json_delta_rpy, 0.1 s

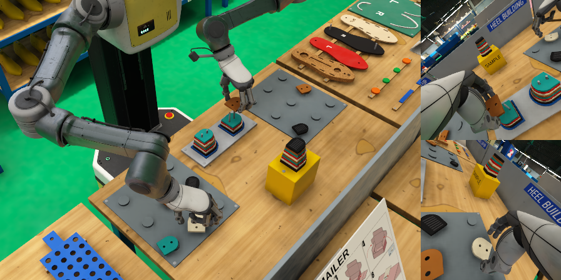R 715 -406 848, 0 0 -100, 74 68 0, 60, tips 12 13 134, 26 88 136, 7 89 135, -11 44 71. L 541 -56 909, 0 1 -100, -100 0 0, 44, tips 13 -19 134, 26 -78 135, 7 -79 135, -11 -46 60. Base. Camera 1171 -839 1837, -46 49 -74, 73 68 0

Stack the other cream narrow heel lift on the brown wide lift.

{"right": {"position": {"x": 0.2, "y": 0.1, "z": -5.7}, "grip": 0.56, "index": {"index_x": 0.0, "index_y": -1.1, "index_z": 0.0}}, "left": {"position": {"x": 0.6, "y": -2.5, "z": -3.1}, "grip": 0.28, "thumb": {"thumb_x": -1.0, "thumb_y": 0.0, "thumb_z": 0.0}}}
